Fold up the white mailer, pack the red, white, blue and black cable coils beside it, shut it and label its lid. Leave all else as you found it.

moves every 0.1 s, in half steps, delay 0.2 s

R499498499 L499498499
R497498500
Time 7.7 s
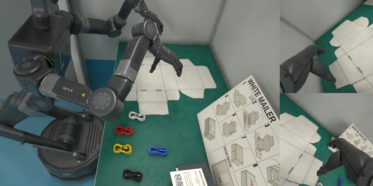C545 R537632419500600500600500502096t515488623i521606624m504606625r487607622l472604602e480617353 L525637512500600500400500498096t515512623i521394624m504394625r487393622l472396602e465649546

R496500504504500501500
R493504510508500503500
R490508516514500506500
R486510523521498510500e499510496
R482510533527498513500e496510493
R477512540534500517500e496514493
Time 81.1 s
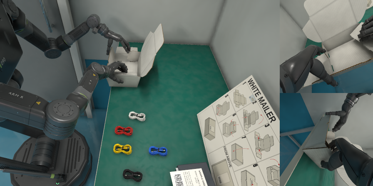C545 R486668446563577515500482598054t514520624i513592624m499586625r486574622l473575609e449619339 L477664499517597481401517496096t514520620i521395625m505388624r487393622l472396602e380659497

R501508496490500501500t499506500i503488500m501496500
hold
R499508496
R499508496
R499506496
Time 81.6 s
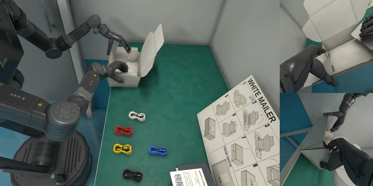C545 R487667447562576517499479598052t517516624i518586625m503580626r488572622l473575609e449620338 L478664499517597481401516496096t515520620i521395625m505388624r487393622l472396602e380659497

hold
R499508496
R499528493492502503500i502489500
R497562489482506504500
R494596483472510508500
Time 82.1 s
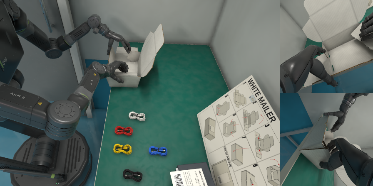C545 R487667447562577517499480598052t517516625i519586625m504580626r488572622l473575609e449619338 L478664499517597481401516496096t515520620i521395625m505388624r487393622l472396602e380659497

R494626477466512511500t500506499i504488500m502495499e496520544
R497632475467510513500i506485501
R510502501501498501500r501498500
Rm504489500 L508500500
hold
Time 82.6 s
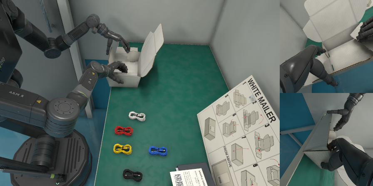C545 R486669447563577512502484599058t512516624i513591624m500587625r487574622l473575609e449620342 L477664499517597481401517496096t515520620i521395625m505388624r487393622l472396602e380659497

R501510496492502503500
hold
R501514493t499511499i503489500m501496500r500499500
R499522487493500504500
R497530480492498506500
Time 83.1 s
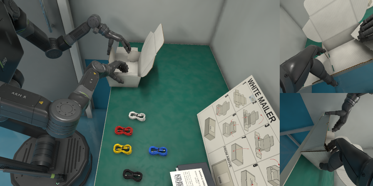C545 R487668448563577513501482598057t516512624i518586625m504581626r488573622l473575609e449620341 L478664499517597481401516496096t515520620i521395625m505388624r487393622l472396602e380659497

R496540476490498507500
R493546473489498508500i503487500m501494499
R493550473487498510500
R494552475
hold
